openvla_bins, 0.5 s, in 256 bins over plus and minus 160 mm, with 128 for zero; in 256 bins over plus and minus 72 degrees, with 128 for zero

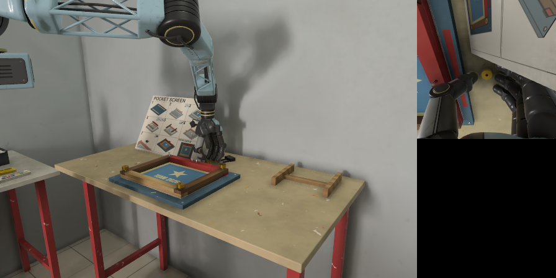R 1 80 1310, 3 97 24, 70 -19 69, 35, tips 0 -30 176, 30 27 178, 0 28 178, -30 27 178. Camera 433, -2 -97 -25

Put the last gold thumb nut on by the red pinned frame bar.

128 136 130 128 128 128 59 128 128 128 128 128 128 128 128 128 128 128 128
